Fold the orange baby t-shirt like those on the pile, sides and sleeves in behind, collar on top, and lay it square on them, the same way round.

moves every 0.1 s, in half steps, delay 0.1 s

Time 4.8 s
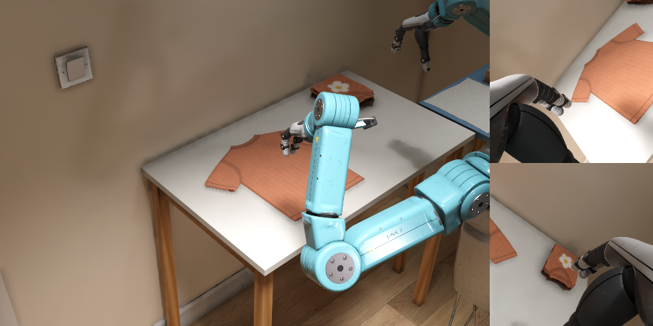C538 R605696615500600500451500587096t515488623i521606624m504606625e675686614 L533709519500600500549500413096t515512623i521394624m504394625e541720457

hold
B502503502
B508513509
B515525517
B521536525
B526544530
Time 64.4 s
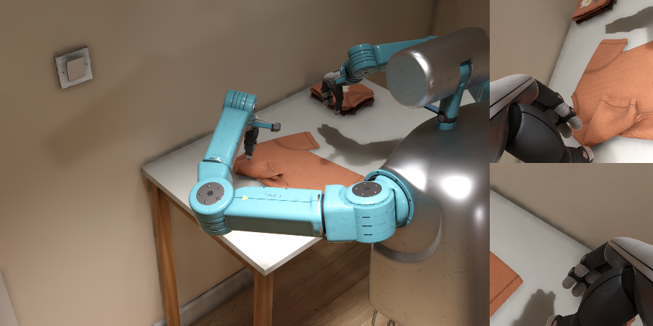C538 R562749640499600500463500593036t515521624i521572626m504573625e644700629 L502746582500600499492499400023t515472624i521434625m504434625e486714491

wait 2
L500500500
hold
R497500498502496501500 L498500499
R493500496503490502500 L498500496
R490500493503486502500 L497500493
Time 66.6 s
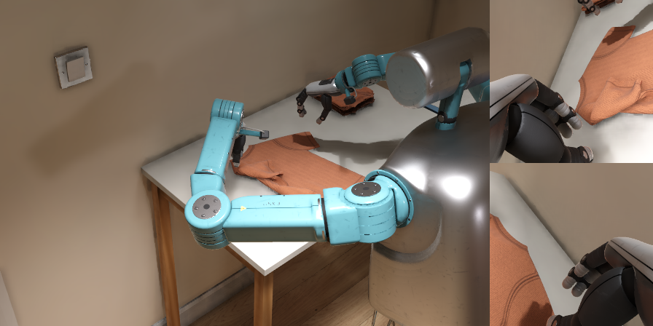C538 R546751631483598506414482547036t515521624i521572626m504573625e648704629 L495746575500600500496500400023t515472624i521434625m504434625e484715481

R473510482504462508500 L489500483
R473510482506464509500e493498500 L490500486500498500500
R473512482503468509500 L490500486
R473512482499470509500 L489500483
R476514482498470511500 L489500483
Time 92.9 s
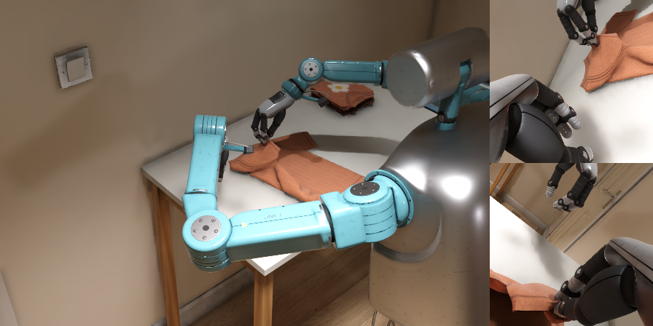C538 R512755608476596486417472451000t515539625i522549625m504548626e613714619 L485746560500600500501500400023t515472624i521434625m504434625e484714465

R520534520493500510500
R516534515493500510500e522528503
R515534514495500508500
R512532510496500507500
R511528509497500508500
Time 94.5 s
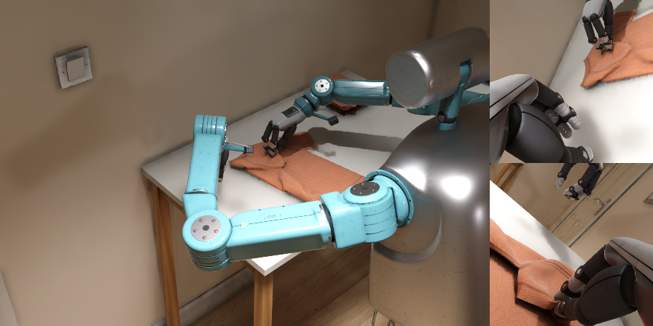C538 R519770614465591479422459453000t515539625i522549625m504548626e621728619 L485746560500600500501500400023t515472624i521434625m504434625e484714465

R495502490502500497500
R495504490503500495500
R495502490503500495500
R496502488502500497500
R497502491502500497500
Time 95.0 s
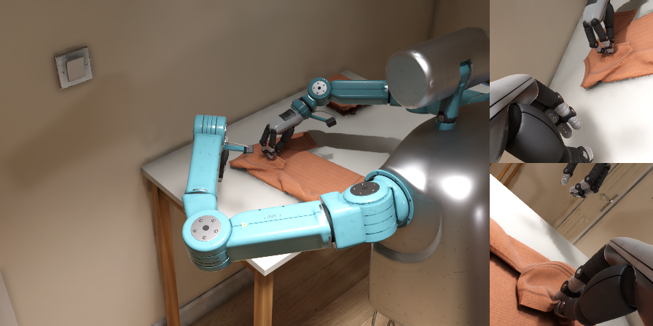C538 R517770611468593481420463452000t515539625i522549625m504548626e619727619 L485746560500600500501500400023t515472624i521434625m504434625e484714465

R496502492
R497502493501500498500
hold
hold
hold
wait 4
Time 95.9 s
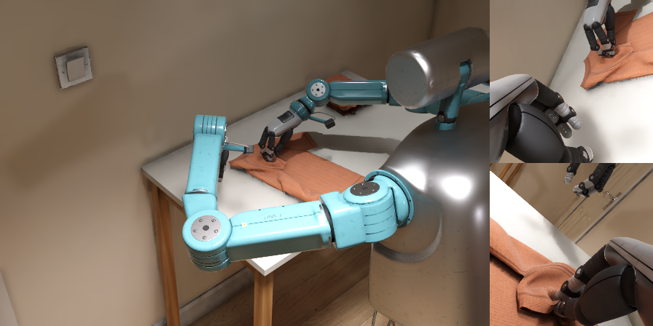C538 R517771609470594482420465452000t515539625i522549625m504548626e619726619 L485746560500600500501500400023t515472624i521434625m504434625e484714465

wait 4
R498492496501500498500
R496484492501500496500
R493476488503500495500
R492472487503500495500
R491470485504500493500
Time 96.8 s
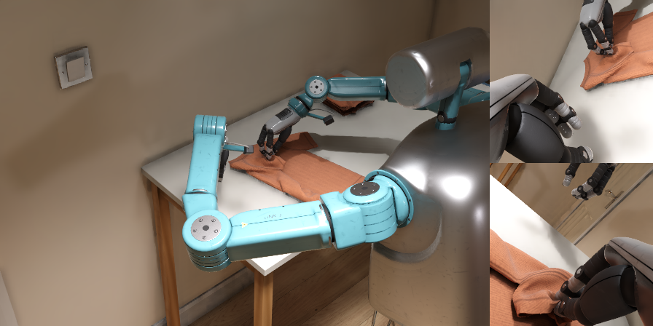C538 R516768608472595483419468452000t515539625i522549625m504548626e618723620 L485746560500600500501500400023t515472624i521434625m504434625e484714465

R489468481504500493500e482462502
R485468478504500493500
R484470477504500491500
R483472475505500489500
R483476475507500490500
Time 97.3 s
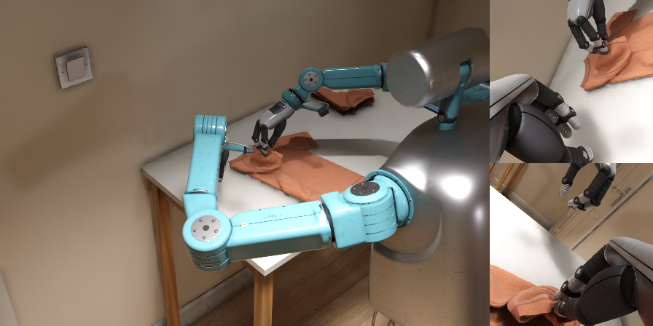C538 R513759602480597488416476450000t515539625i522549625m504548626e613714619 L485746560500600500501500400023t515472624i521434625m504434625e484714465

R482480476505500492500
R484484477505500492500
R488488482504500493500
R490490486503500495500
hold
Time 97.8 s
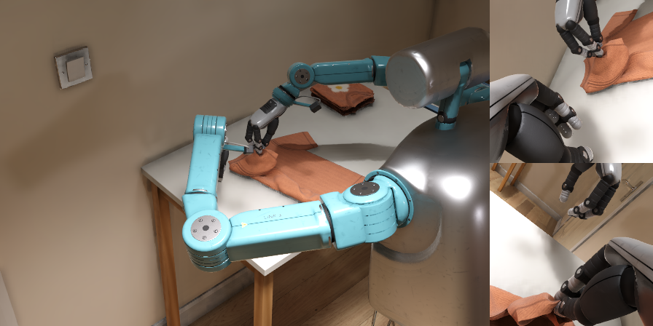C538 R509755597487599492415485449000t515539625i522549625m504548626e606708616 L485746559500600500501500400023t515472624i521434625m504434625e484714465

hold
hold
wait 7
R501504503499500502500
R506508506498500503500
R508512510497500505500
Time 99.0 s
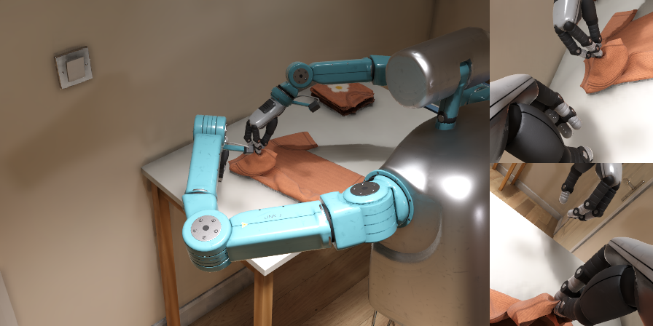C538 R509755596488599492415485449000t515539625i522549625m504548626e605707615 L485746559500600500501500400023t515472624i521434625m504434625e484714465

R508514513496500507500
R510518514495500508500
R512520518496500509500
R514522519495500511500
R515522522493500510500
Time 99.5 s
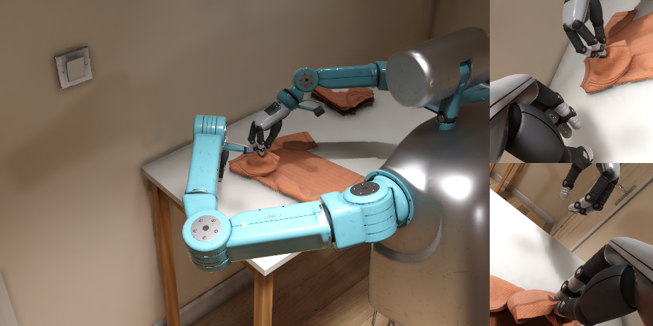C538 R511759600481598489416478450000t515539625i522549625m504548626e610713618 L485746560500600500501500400023t515472624i521434625m504434625e484714465

R516524520495500508500
R514524519495500508500
R513524520495500508500
R513522520496500507500e515520503
R511520517496500507500e515516503
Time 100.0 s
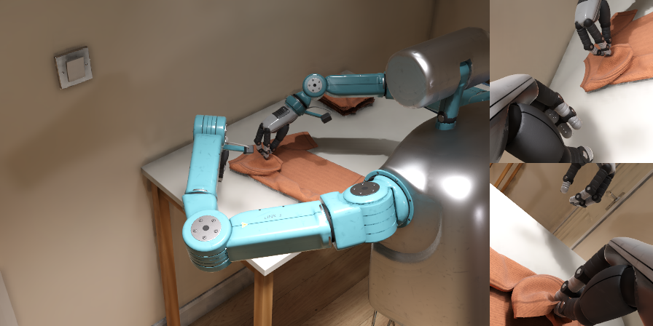C538 R515765605473595484419468452000t515539625i522549625m504548626e616721620 L485746559500600500501500400023t515472624i521434625m504434625e484714465

R510518514496500507500
R508514513497500505500
R505512510498500503500
R503506507
R502502501
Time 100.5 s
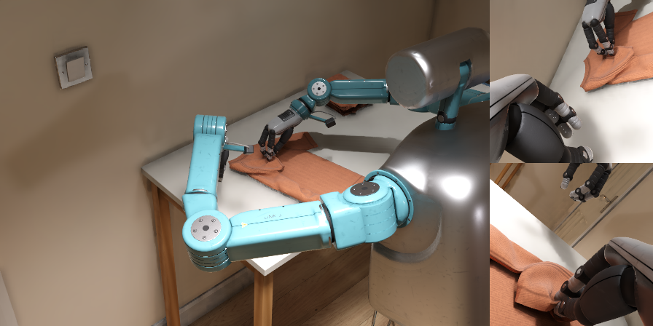C538 R517769609468593481420463453000t515539625i522549625m504548626e619726620 L485746560500600500501500400023t515472624i521434625m504434625e484714465

hold
hold
R501500503t506541477i496474485
R502498504t504529486i497484492m501494495
R504496505t501505496i499505499m500510499
Rt500486499i500518501m500524502
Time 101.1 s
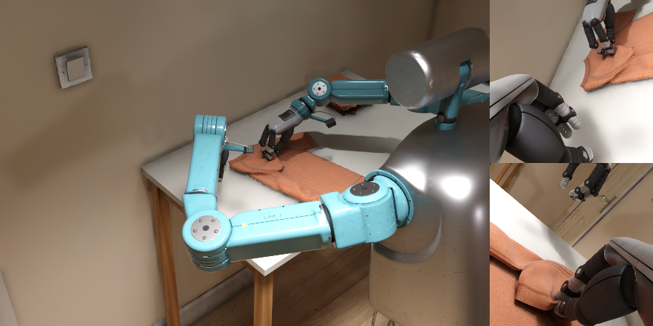C538 R517769609468593480420462453000t515539625i522549625m504548626e620726620 L485746560500600500501500400023t515472624i521434625m504434625e484714465

R504498505t500483500i499521500m501520500
R504498505t501482501i499518500m501514500
R504498505t500492500i499507499m501504499
R503496502t500498500i500501500m500501500
R503492502501500498500t500501500m500499500
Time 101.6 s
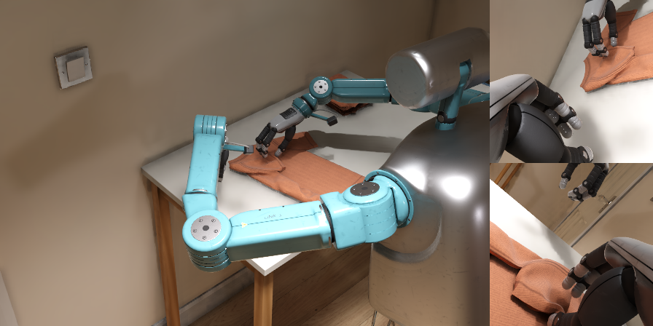C538 R518769610468593480420462453032t515523624i521571625m504571625e621726620 L485746560500600500501500400023t515472624i521434625m504434625e484714465

R504486505502500497500
R504480508503500495500
R506476509504500493500
R508478510505500492500
R511480512505500492500
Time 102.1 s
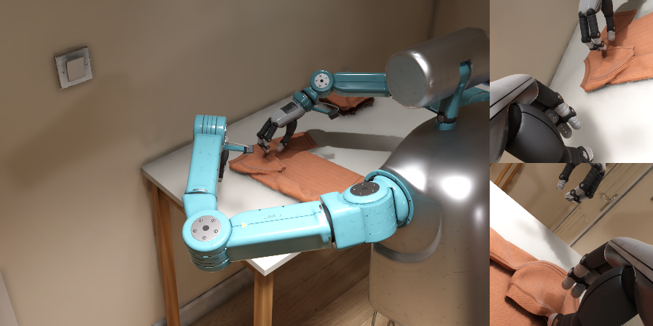C538 R519764612471594483419466452032t515523624i521571626m504570625e621722622 L485746560500600500501500400023t515472624i521434625m504434625e484714465

R513484516505502492500
R517488521504502491500
R521488523504502491500
R522490524505502492500
R522492524505502492500
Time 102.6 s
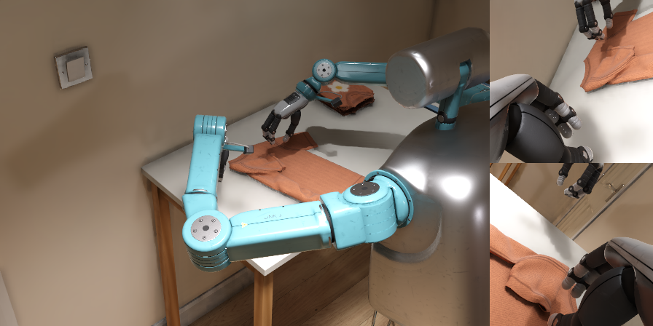C538 R524760617479597487416475452032t515523624i521571626m504570625e622716624 L485746560500600500501500400023t515472624i521434625m504434625e484714465

R522494524504502491500e510478507
R523496523504502491500
R523496523504500493500
R518498519503500495500
R513498516502500497500
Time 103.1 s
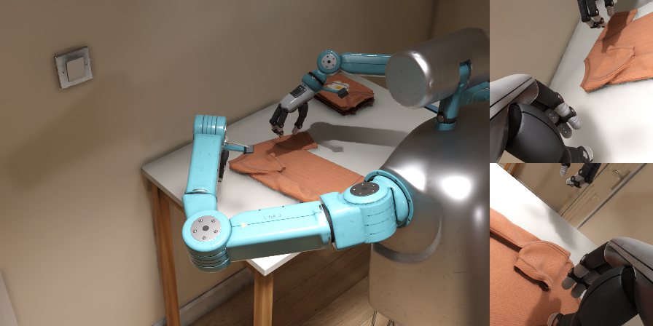C538 R530759623486599492414484452032t515523624i521571626m504570625e626712625 L485746560500600500501500400023t515472624i521434625m504434625e484714465

hold
R503500502
hold
hold
hold
R504500501501502498500 B500498502
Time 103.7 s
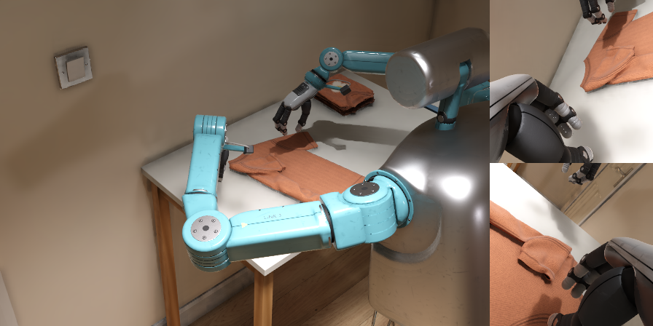C538 R532759626487599493414485452032t515523624i521571626m504570625e627712626 L485746560500600500501500400023t515472624i521434625m504434625e484714465

R512500500501504498500 B502497506
R518500502500504500500 B504495510
R521502502499506502500 B505493513
R526500501500508500500 B506492516
R533500498500508500500 B507491518
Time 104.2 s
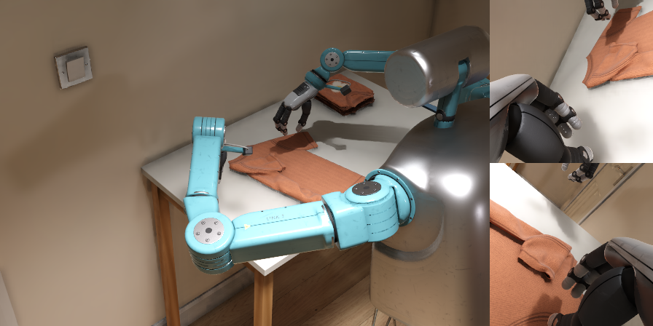C538 R533759626487599493413486453032t515523624i521571626m504570625e628711630 L483746558500600500505500400023t515472624i521434625m504434625e486714464

R531500498500508500500 B508490520
R534502498498508499500 B509490521
R534500501498508499500 B508490520
R533500500500506500500 B507490519
R530498498500506500500 B507491517
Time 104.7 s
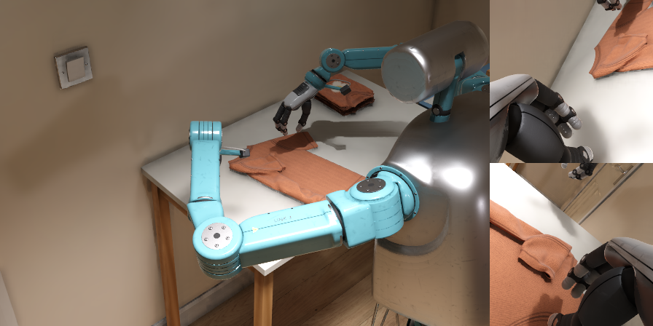C538 R533759626488599493413486453032t515523624i521571626m504570625e629710640 L480746554500600500512500401023t515472624i521434625m504434625e489714461

R524500499500506500500e527488505 B506493515
R517502502500504500500 B505494512
R514498499500502500500 B503496508
hold
hold
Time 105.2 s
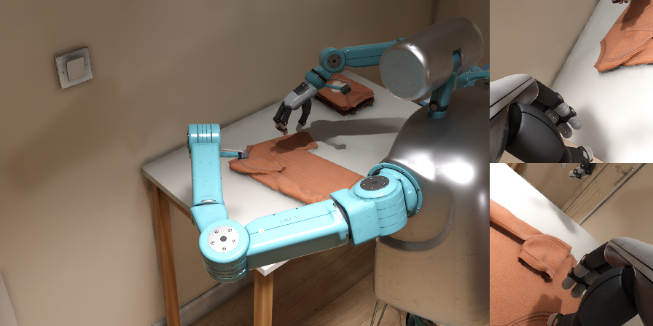C538 R533759626488599493413486452032t515523624i521571626m504570625e629708646 L478746552500600500517500401023t515472624i521434625m504434625e492714458

hold
hold
R501500501
R505500507
R511500515501502499500
R517502523501502496500
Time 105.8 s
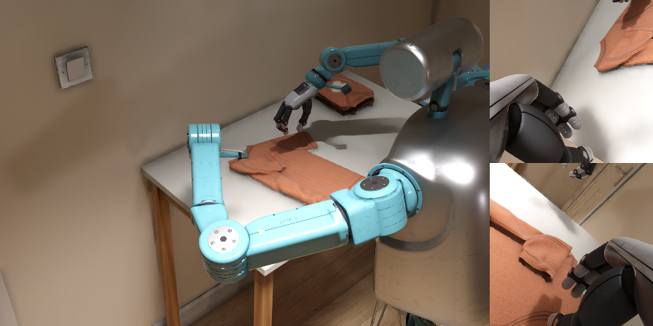C538 R533759626488599493413486452032t515523624i521571626m504570625e630708646 L478746551500600500517500401023t515472624i521434625m504434625e492714458

R520504526503502494500
R523506529503502494500
R524508530504502496500
R526512531503502494500
R523514529503504494500
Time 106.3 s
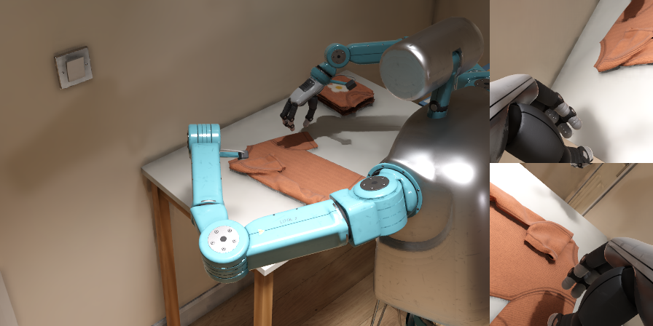C538 R539760634492600496412491454032t515523624i521571626m504570625e634708647 L478746552500600500517500401023t515472624i521434625m504434625e492714458

R522514526503504494500
R521516522503504494500
R516520518504504493500
R513522515504504493500
R512520511503504494500
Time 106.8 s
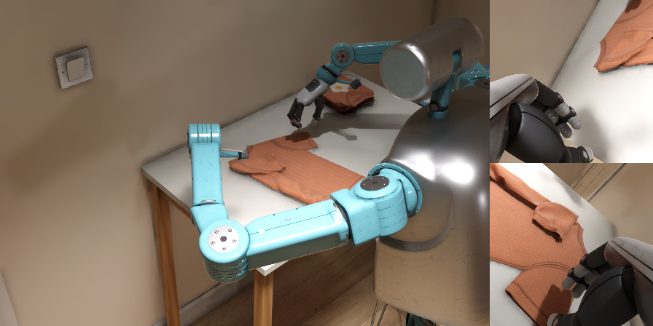C538 R545764640497600498410497456032t515523624i521571626m504570625e637709647 L478746552500600500517500401023t515472624i521434625m504434625e492714458

R510516507e501496501
R504508504501502499500
hold
hold
hold
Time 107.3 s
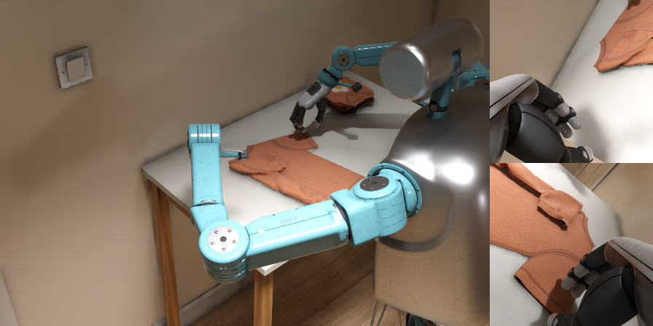C538 R547768642500600500409500459032t515523624i521571626m504570625e637709647 L478746552500600500517500401023t515472624i521434625m504434625e492714458

hold
R499500499
hold
R499500499
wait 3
R499502499
R497506500499500501500
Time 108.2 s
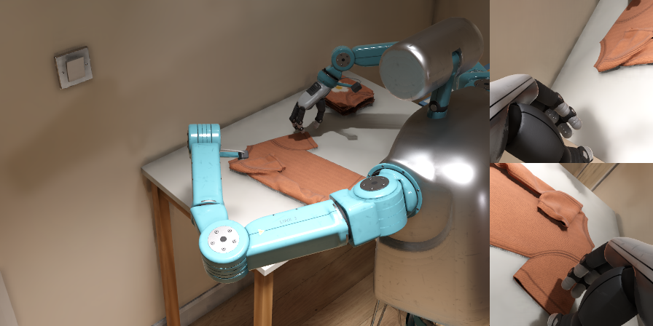C538 R546767642500600500409500459032t515523624i521571626m504570625e637709647 L478746552500600500517500401023t515472624i521434625m504434625e492714458

R494510503497502503500
R492510503499502504500
R493510502499502504500
R494512500499504504500
R494512500499504504500
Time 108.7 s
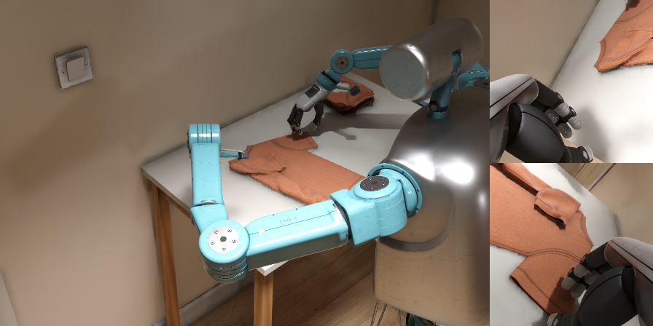C538 R545770642497600498408497460032t515523624i521571626m504570625e637710647 L478746551500600500517500401023t515472624i521434625m504434625e492714458

R496512502
R497510500
R499510499
R499508499
hold
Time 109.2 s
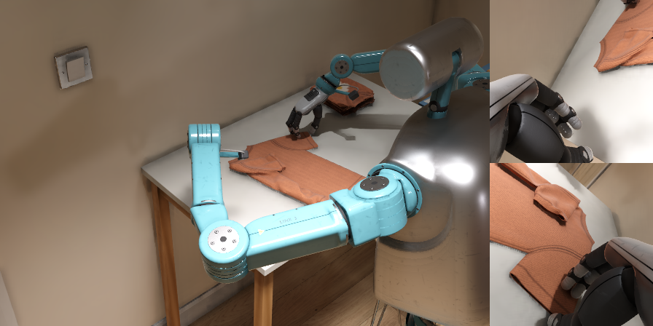C538 R544773642496600498408495461032t515523624i521571626m504570625e636712647 L478746551500600500517500401023t515472624i521434625m504434625e492714458

R499502501
hold
R500502500
hold
Rt500502500i500497500m500497500
R497502500t500504500i500494500m500495500
R494502497500500497500m500495500
R493502496t500504500i500494500m500495500
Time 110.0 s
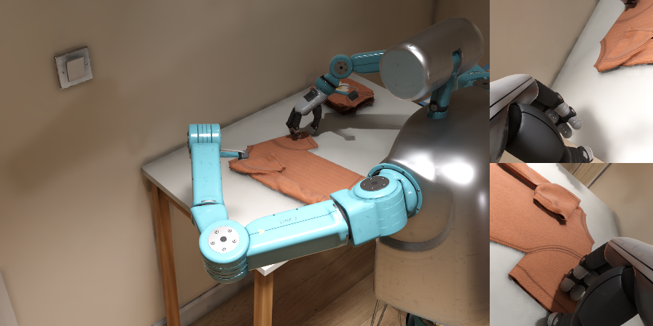C538 R543773642496600498408496461027t515525624i521567626m504567625e636712646 L478746551500600500517500401023t515472624i521434625m504434625e492714459

R494502497t500504500i500494500m500495500
R494502497t500504500i500494500m500495500
R494502497t500504500i500494500m500495500
R494502497t500504500i500494500m500495500
R494502497t499504500i500494500m500495500
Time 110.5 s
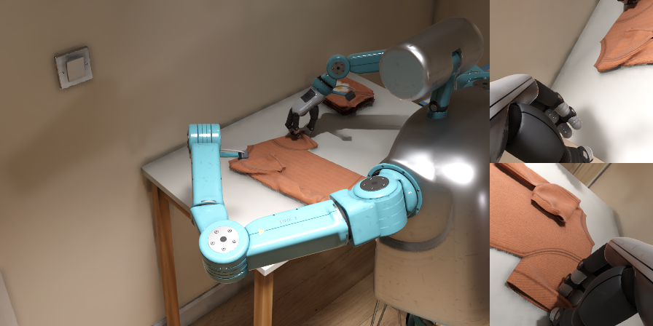C538 R542773642497600498408496461014t516530624i521559626m504560625e634712646 L478746551500600500517500401023t515472624i521434625m504434625e492714458

R494502497t499504500i500493499m500495500
R496502499t500505500i500493499m500495500
R496502499t500505500i500493499m500495500
Rt500506500m500495500
R499502499t500507500m500495500
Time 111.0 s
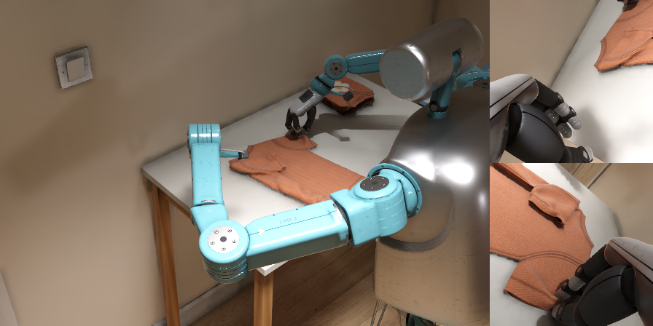C538 R540773641497600498408496461001t515535625i522551626m504552626e632712646 L478746551500600500517500401023t515472624i521434625m504434625e492714458

Rt500504499m500499499
Rt502520493i498487495m500494497
Rt504534485i497478490m501489494
Rt506544477i496472484m501485492
hold
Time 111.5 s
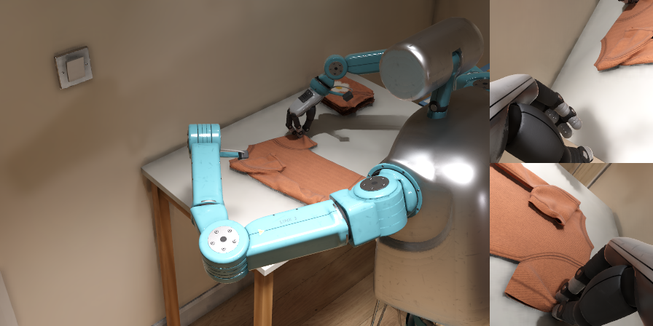C538 R540773641497600498408496461000t515535626i521548625m506549625e632712646 L478746551500600500517500401023t515472624i521434625m504434625e492714458

hold
hold
Rm501487492
R500500500
R500494500501500499500
R500486500503498497500i496472484
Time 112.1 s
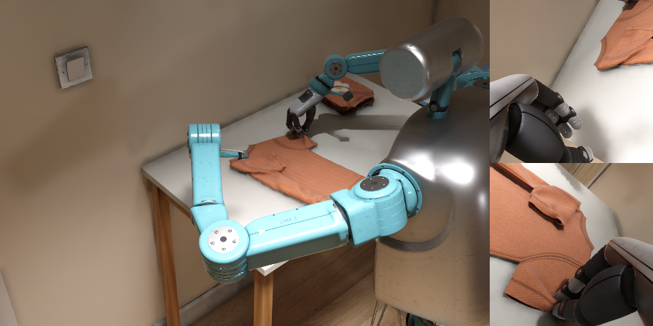C538 R540773641497600498408497461000t515537625i521549625m504547624e632712646 L478746551500600500517500401023t515472624i521434625m504434625e492714458

R501478499503498494500
R500474497503496494500
R497474494503494494500
R495474493504494493500t506543476
R494476492504496493500
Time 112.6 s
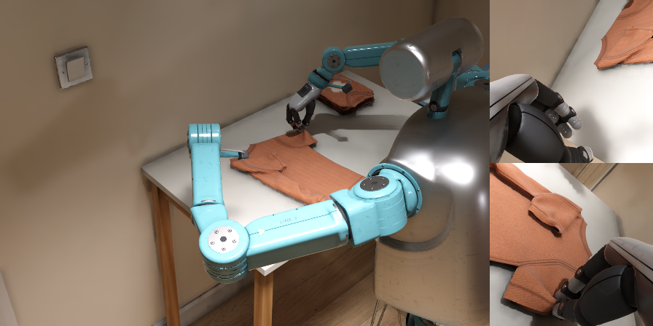C538 R540767640502600501409502458000t515537625i522549625m504546624e630709646 L478746552500600500517500401023t515472624i521434625m504434625e492714458

R494480492503496494500
R495484493501496496500
R497490494e493486499
hold
hold
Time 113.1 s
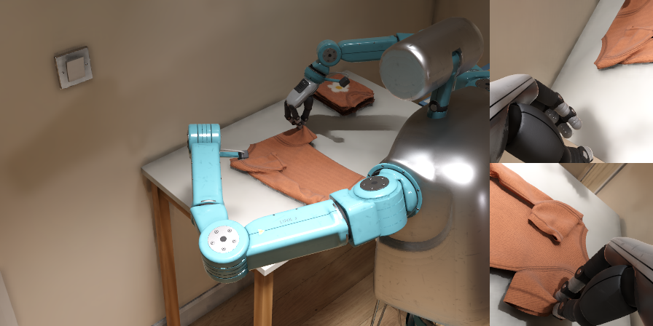C538 R539763638506600503411507456000t515537625i522549625m504546624e627706646 L478746552500600500517500401023t515472624i521434625m504434625e492714458

hold
R500500500
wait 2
R497496497501498496500
R494490495503496494500
R492486490504496493500
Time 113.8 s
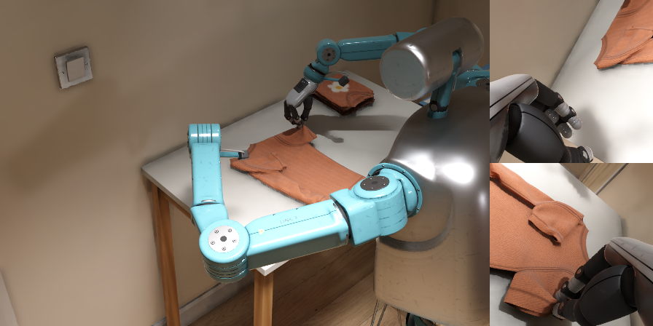C538 R539762638508600504411508455000t515537625i522549625m504546624e626705646 L478746552500600500517500401023t515472624i521434625m504434625e492714458

R492484488505496491500
R489482488505494491500
R488482486507492490500
R486480482507492490500
R485480481506492487500
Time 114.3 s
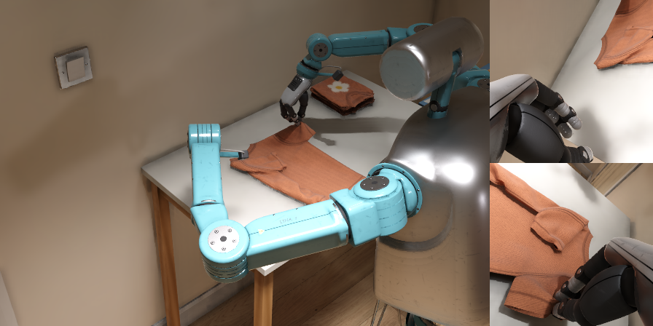C538 R536757635515598509415518451000t515537625i522549625m504546624e620701644 L478746552500600500517500401023t515472624i521434625m504434625e492714458

R482482478508492485500
R480482474509492487500
R479482473509492487500
R477482471511492485500
R476486470511492485500
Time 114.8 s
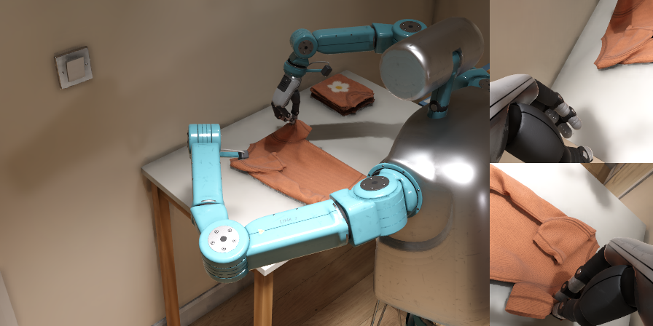C538 R532752629526595518422532446000t515537625i522549625m504546624e608697640 L478746552500600500517500401023t515472624i521434625m504434625e492714459

R473486467511492485500
R471490466512492484500
R471496466512490484500e444486455
R473502465511490488500e450490457
R473506465509492490500e451496456
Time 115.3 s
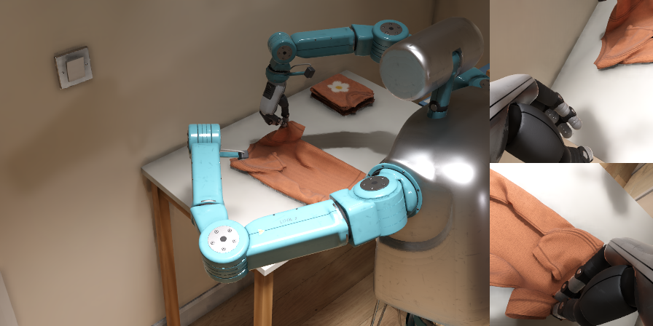C538 R525750620537588530432548445000t515537625i522549625m504546624e593693629 L478746551500600500517500401023t515472624i521434625m504434625e492714459

R474512466509494490500
R473516465509492490500
R476520467508492491500
R477520469508494491500
R479520473507494493500
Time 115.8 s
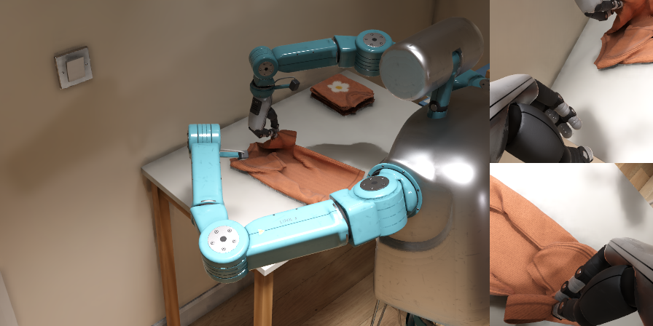C538 R518753611543581540441559445000t515537625i522549625m504546624e581694617 L478746551500600500517500401023t515472624i521434625m504434625e492714459

R479522476e474526463
R483524480504498498500e480532471
R486526482504498498500e482530473
R488526484503496497500e483526471
R489522485e483522474
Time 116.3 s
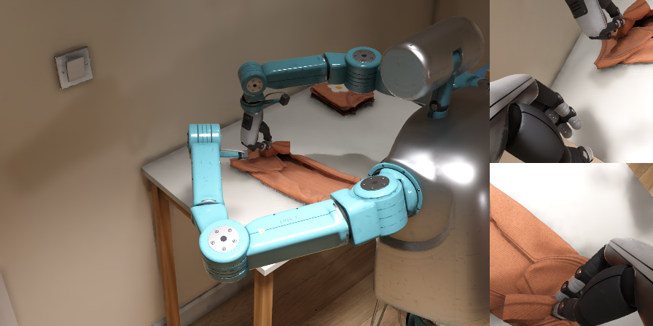C538 R514759605545578544445563445000t515537625i522549625m504546624e574701607 L478746552500600500517500401023t515472624i521434625m504434625e492714458

R489520488503498500500e486518477
R492516490503498500500e491514481
R495510493
hold
hold
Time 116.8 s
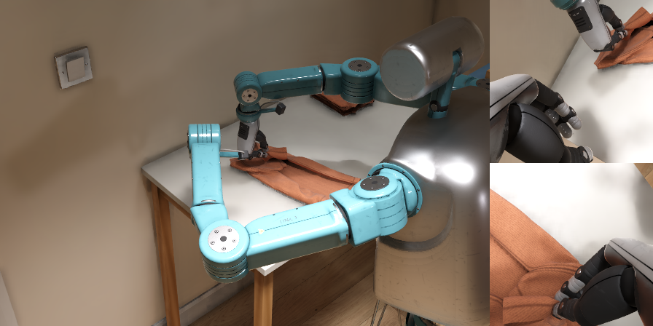C538 R512763603545577546446564445000t515537625i522549625m504546624e571705601 L478746551500600500517500401023t515472624i521434625m504434625e492714458

hold
R497500497t505538480i496476487m501491495
R494500495497500500500t502521491i498491495m500503499
R495500493t500499498i499511501m500514501
R497500494499500501500t500490499i499515500m499519501
R497500497497500503500t500487500i500517500m500518501
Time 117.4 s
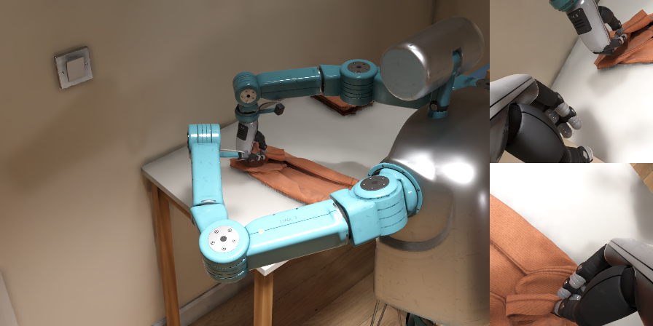C538 R511763602545577545446563444000t515539624i521553626m504551624e571706600 L478746551500600500517500401023t515472624i521434625m504434625e492714458

R497500497i500510499m500509501
R497500497497500503500t500496500i500503499m500502500
R496498496i500499500
R497498497499500501500
R497498494499500501500t500501500
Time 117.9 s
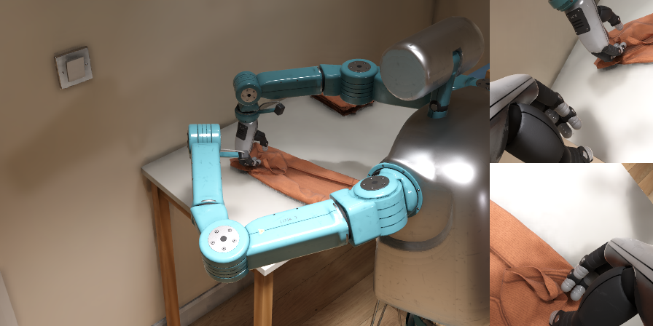C538 R510763601543579544445561443025t515527624i521567625m504567625e571706600 L478746552500600500517500401023t515472624i521434625m504434625e492714458

R497498494496502504500
R497498494495502506500
R495500493493502507500
R492500490492502509500
R492500490492504509500
